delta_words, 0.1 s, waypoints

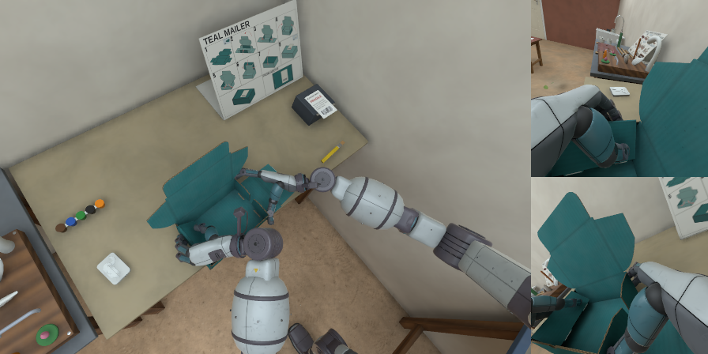R 94 907 316, -64 44 -63, -70 0 71, 119, tips 21 -37 137, 30 156 134, 5 149 142. L -79 893 200, -47 70 53, 72 -4 69, 35, tips 21 -30 153, 30 -85 155, 6 -86 154. Base. Camera 950, 15 90 41, 99 -16 0

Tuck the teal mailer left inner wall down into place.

R left 1 down 1 near 1 tipaway 0t500503500i500497502m500500499 L right 1 down 1 tipaway 0 close 2t500500500i500502499m500502499 B500500500
